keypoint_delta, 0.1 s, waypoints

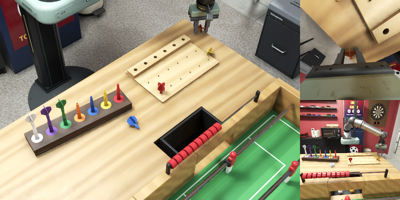R 223 1112 1335, -1 100 7, -98 0 -18, 33. Base. Camera 1130, 1 76 65, 100 -1 0

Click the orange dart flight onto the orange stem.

R452443465502499479522502480 B500499500
